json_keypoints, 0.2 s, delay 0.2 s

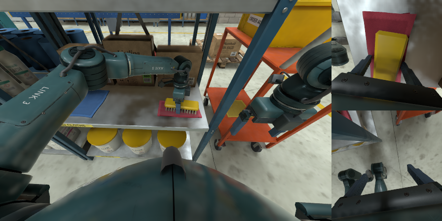R 299 -258 709, 0 0 -100, 0 -100 0, 110. L 514 -49 597, -2 -6 -100, 98 -20 -1, 82. Camera 108 4 1004, 67 3 -74, 5 -100 0
{"right": {"points": [298.6, -258.1, 829.0, 298.5, -193.1, 709.1, 298.5, -323.1, 709.0]}, "left": {"points": [515.8, -42.5, 717.2, 563.3, -59.5, 597.1, 463.8, -39.2, 597.7]}}

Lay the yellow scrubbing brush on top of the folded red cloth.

{"right": {"points": [298.5, -258.3, 828.9, 298.5, -193.3, 708.9, 298.5, -323.3, 708.9]}, "left": {"points": [511.7, -43.1, 761.5, 557.8, -61.7, 641.1, 458.6, -40.5, 642.6]}}
